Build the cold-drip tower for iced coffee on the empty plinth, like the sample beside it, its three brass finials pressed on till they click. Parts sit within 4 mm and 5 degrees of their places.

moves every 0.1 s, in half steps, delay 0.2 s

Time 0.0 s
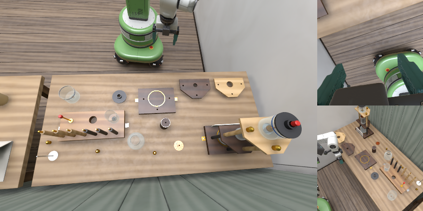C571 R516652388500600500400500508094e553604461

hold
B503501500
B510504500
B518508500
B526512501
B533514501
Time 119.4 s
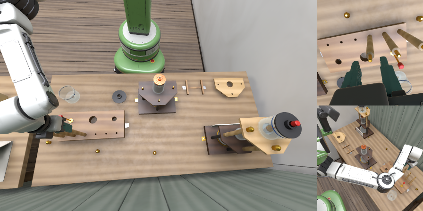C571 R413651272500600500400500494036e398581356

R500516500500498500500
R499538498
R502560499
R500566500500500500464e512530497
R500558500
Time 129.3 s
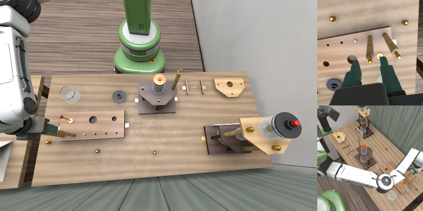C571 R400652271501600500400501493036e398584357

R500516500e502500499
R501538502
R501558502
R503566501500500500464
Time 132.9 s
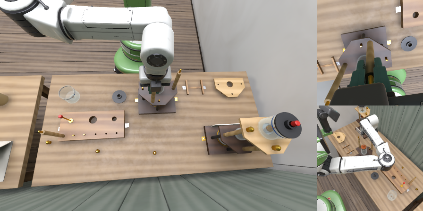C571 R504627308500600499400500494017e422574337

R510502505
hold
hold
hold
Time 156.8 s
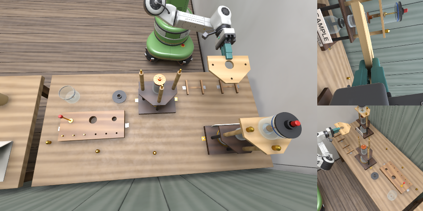C571 R585633350506510401500401490010e502622416

R400438479496502500500e417434544
R398442478494502499500e421432551
R397446476494500499500e425428558
R394450476496500500500e433430565
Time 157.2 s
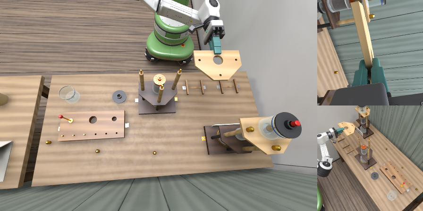C571 R565620346506507400500400493010e483608424

R392456477496500500500e440434570
R391462475496502500500
R389468476496502500500
R387478476496500500500e467466574
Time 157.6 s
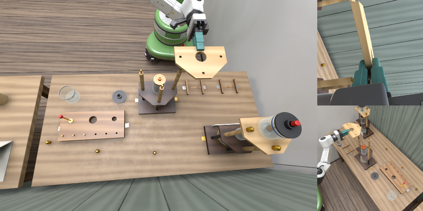C571 R542610341506505400500400495010e468593437

R387494476496500500500e475484571
R397518476496500500500e489516560
R411540481e500542548
R442554488497500499500e507554533
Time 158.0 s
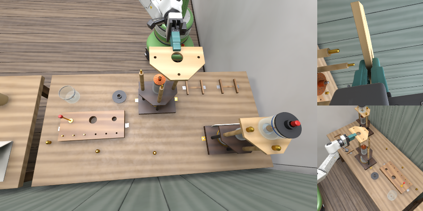C571 R519607335506502400500400498010e461586452

R472552494e511550517
R492534498e509532506
Re503508501
hold
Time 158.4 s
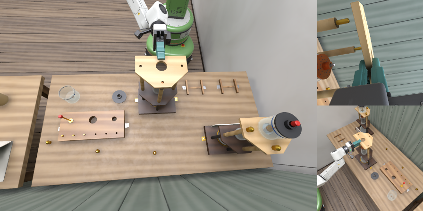C571 R508618333506500400500400500010e462597460

hold
hold
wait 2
R503496501497500499500
hold
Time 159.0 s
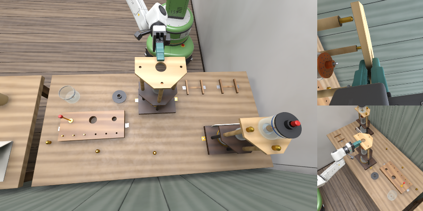C571 R508618333506501400500400499010e462597460

hold
hold
R500508500500500500500
R502520499
R503526501500498500500
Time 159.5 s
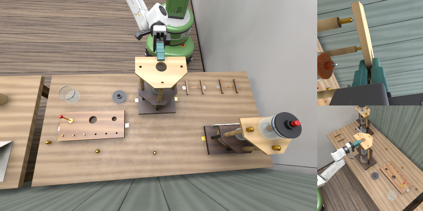C571 R508618333506500400500400500010e463597460

R503528501
R500526500
R500524500
R498514501
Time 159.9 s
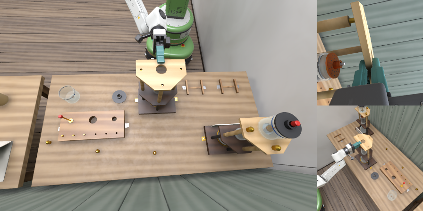C571 R509623333507500400500400500010e464601460

hold
hold
hold
R500500500502500499512
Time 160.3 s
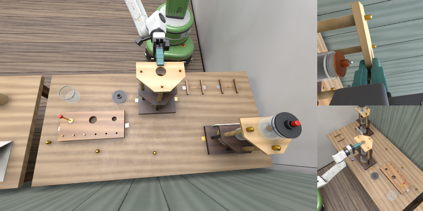C571 R509626333507500400500400500010e465604461

hold
hold
hold
hold
hold
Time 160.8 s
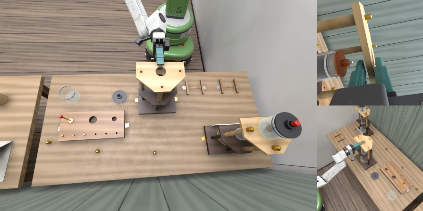C571 R509626333507500400500400500022e465603460

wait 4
R499498524
R497496547
R495486563e488484555
R496470564e485470555
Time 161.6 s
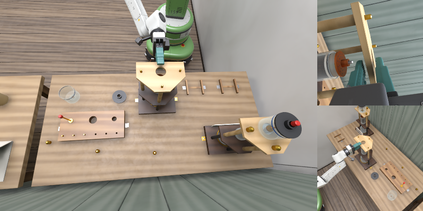C571 R509626335507500400500400500022e464603462

R497442547e482454538
R498422523e480442517
R500424504e484444501
R501440502e489454498
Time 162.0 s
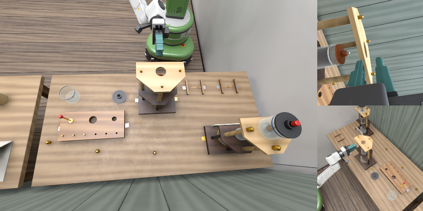C571 R508620347507500400499400500022e461597473

R500466500e494476499
R500488500e498488497
Re501500497
hold
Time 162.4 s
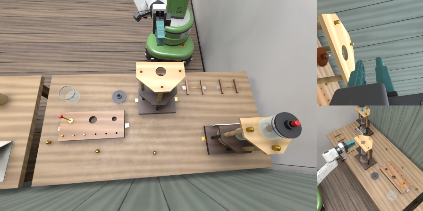C571 R508607347507501400500400499022e459588473

hold
hold
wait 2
R498500501
hold
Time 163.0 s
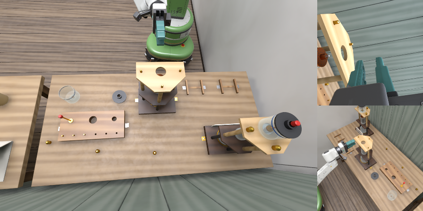C571 R508607347507500400499400500022e459588473

R500500500
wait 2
B501498500
B505494500
B510488500
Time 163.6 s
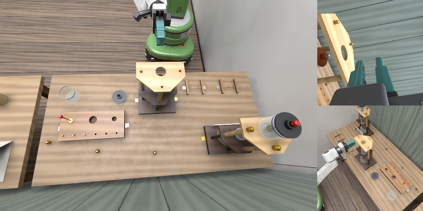C571 R508608347507500400499400500022e459588473

B515481500
B520474500
B525469500
B529464500
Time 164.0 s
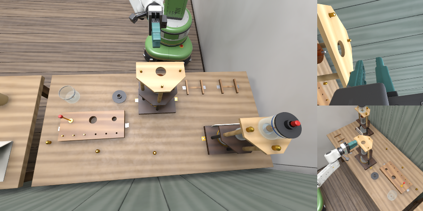C571 R502607344507500400500400500022e453588469

B532459500
B535455501
B538452501
B540449500
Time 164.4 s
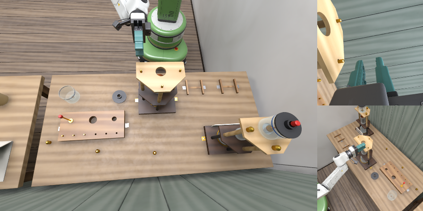C571 R486607333507500400500400500022e437588458

B541447500
B542447500
B542447500
B541448500
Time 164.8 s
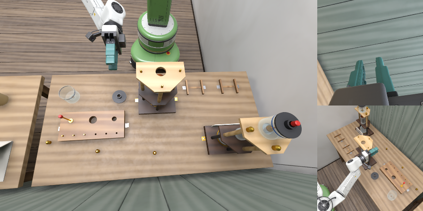C571 R463607317507500400499400500022e414588442

B540449501
B538452501
B535456500
B531460500
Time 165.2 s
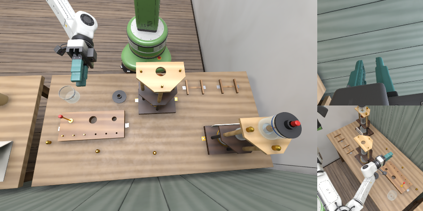C571 R439607300507500400500400500022e389588426

B528465500
B524470500
B519475500
B514482500
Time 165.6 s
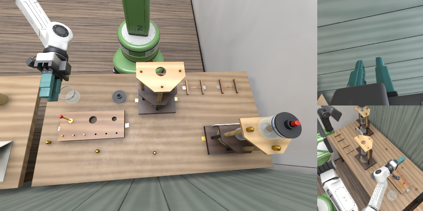C571 R420608287507500400499400500022e371588413

B509489500
B504495500
hold
hold
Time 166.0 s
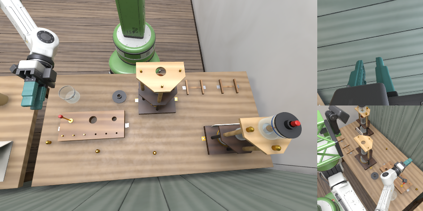C571 R411608281507500400499400500022e362588407

hold
hold
R503520491508506495518
R507542481518514488500
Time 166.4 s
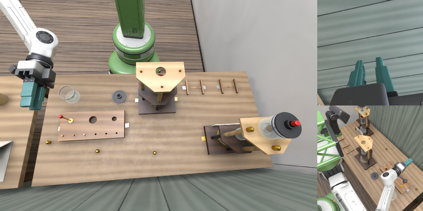C571 R411608281507500400499400500022e361588406

R509556477525518484500
R509562477527520483500
R509564477529522482500e509492430
R512566478529522482500e510492431
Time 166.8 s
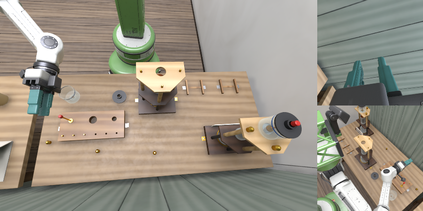C571 R412616277498513401490401487033e362587399

R512564478529520482500
R512564478529520482500
R512564478529522482500
R513562480529522482500
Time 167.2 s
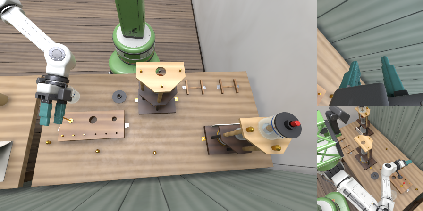C571 R414630272487534407474408470040e364586385

R513562480529520482500e525502439
R513562480529520482500
R513562480529522482500
R514562481529522482500
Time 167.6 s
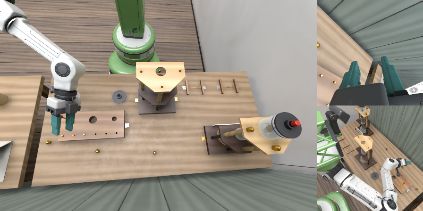C571 R417644268480554419457421458040e369588373

R514562481529520482500
R516562480529520482500e534506449
R514562481529520482500e536502448
R514560481529520482500e538508452
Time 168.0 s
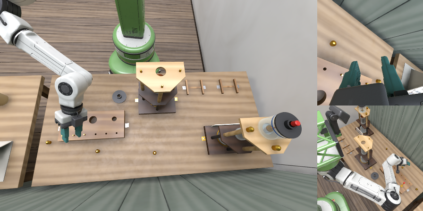C571 R420657264477573435440437451040e375591362

R515560483529520482500e540516455
R520560483529520482500e544516455
R518560484529520482500
R517558482529522482500
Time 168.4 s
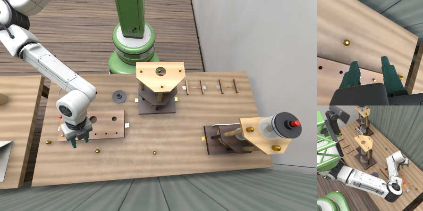C571 R423670260480587455425457450040e383593351

R517558482529522482500
R519558481529520482500
R518558484527520483500
R518556484527520483500
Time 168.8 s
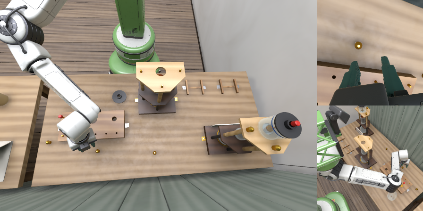C571 R427683256487596477413478455040e394597342

R518550484525518484500
R515542486522516486500
R507524493512510492500
R501508497
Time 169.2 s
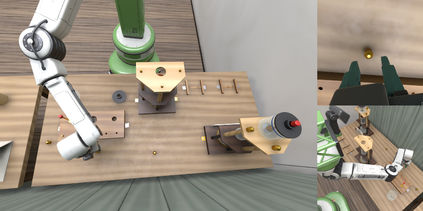C571 R431694252498600497406497465040e411603333

hold
hold
hold
R497518499
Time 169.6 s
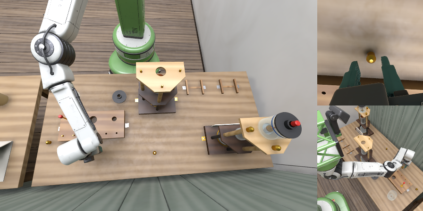C571 R431697251500600500405500468040e419605330

R497538499500500500460
R498544501
R498536501
R500522500
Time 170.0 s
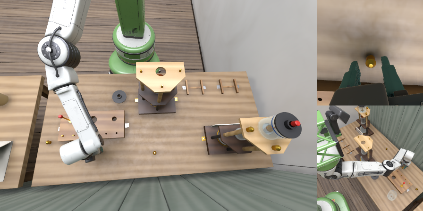C571 R431702251500600500405500468040e423607329

hold
hold
R497498499
hold
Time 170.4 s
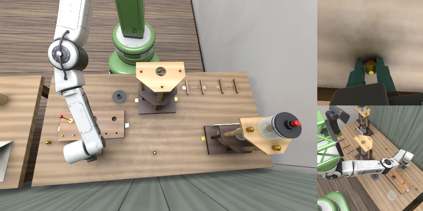C571 R431706251500600500405500468020e428610329

hold
hold
R503476501e468482502
R508450502500502500500e441468505
R519422507500504500500e426456507
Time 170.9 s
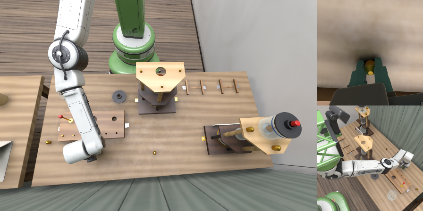C571 R431706251500600500405500468018e429610329

R535408513499504498500e427454509
R545402518499504498500e437450510
R553406523502504499500e457452504
R562410526502506499500e471456500
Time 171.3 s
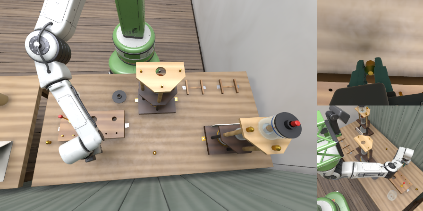C571 R435692252500600499405500470018e415601330

R567412530502506499500e479456497
R567416533
R569418536502504499500
R572420537500506500500
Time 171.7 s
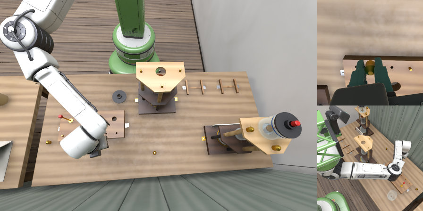C571 R447673258500600499404500474018e407592331

R571422540500506500500
R570426543502504499500e505464490
R572428544502504499500e512460485
R574430548502504499500e513462487
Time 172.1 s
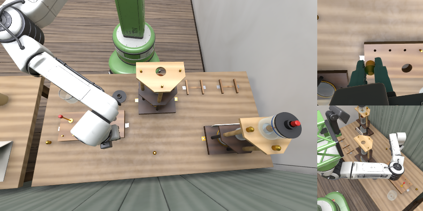C571 R462656266500600499403500477018e405585330

R573430550500504500500
R571432551500506500500
R571434554
R570436557502504499500
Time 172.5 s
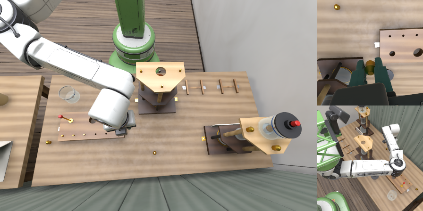C571 R479639277500600499402500481018e409575327

R571438559502504499500e533460481
R572440563503506501500e537462481
R571442566500506500500e541464483
R570446567500504500500
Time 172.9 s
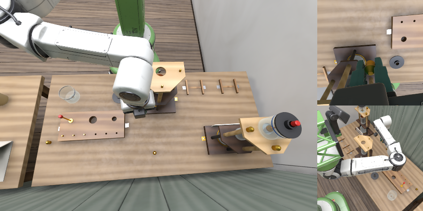C571 R492628287501600499401500484018e413570324

R569450570502504499500
R568452572502504499500
R569458577500504500500
R568468582500504500500e561470487
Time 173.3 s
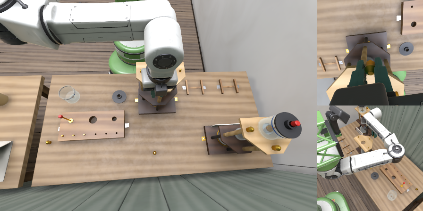C571 R507616301500600500401500487018e422563320

R566480584500506500500e562474489
R558502579e557494489
R547526569502504499500e551512491
R529542545e532520494
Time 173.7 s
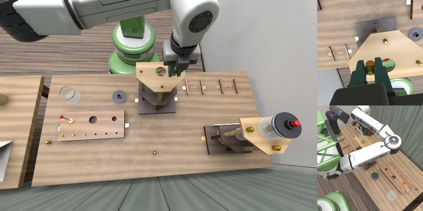C571 R521609318500600499400500491018e435557318

R514544522502502499500
R505528508
R501510502500502500500
hold
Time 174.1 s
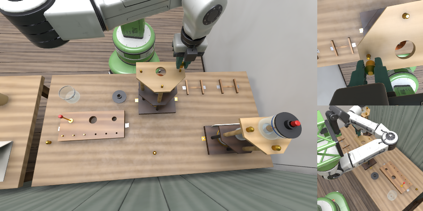C571 R528616328500600500400500493018e442561316

hold
R500512500
R501524497
R502530499
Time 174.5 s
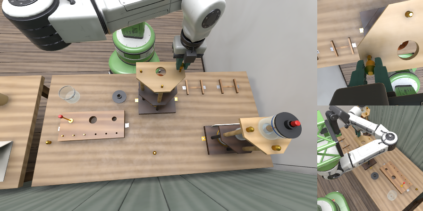C571 R528618328500600500400500494018e443562316

R502524499
R500514500
hold
hold
